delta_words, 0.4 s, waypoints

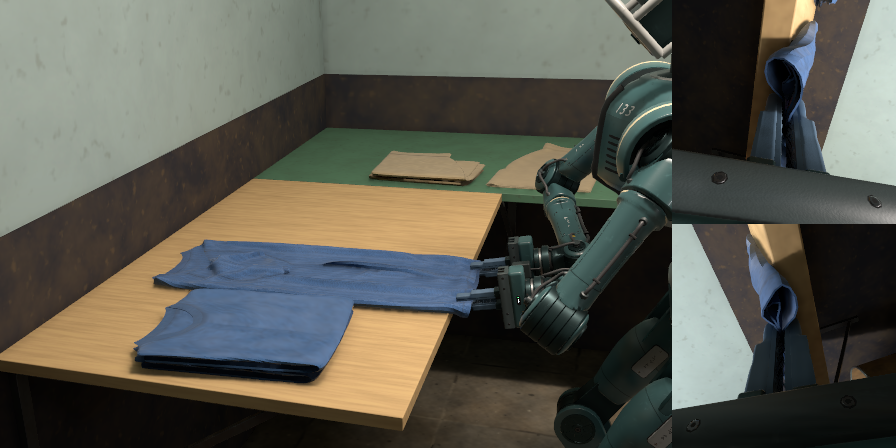R 277 680 1647, -96 17 23, 15 98 -8, 4. L 226 682 1492, -96 17 21, -15 -98 10, 6. Base. Camera 1489, -1 33 94, 100 3 0

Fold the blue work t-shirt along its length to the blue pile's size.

R right 4 up 3 near 1 tipnear 1 tipright 2 close 3 L right 3 up 3 near 1 tipnear 1 tipright 3 open 1 B500500500
